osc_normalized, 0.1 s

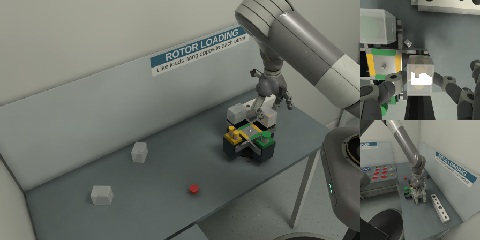R 284 -393 162, -2 -2 -100, -75 -66 3, 39, tips 0 -33 175, 30 100 175, 0 30 177, -30 95 176. Base. Camera 412 621 980, 17 -74 -65, -98 -17 -6

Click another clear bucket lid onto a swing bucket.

[0.000, 0.000, -0.015, 0.000, 0.000, 0.000, 0.68, 0.000, 0.000, 0.000, 0.000, 0.000, 0.000, 0.000, 0.000, 0.000, 0.000, 0.000, 0.000, 0.000, 0.000, 0.000]
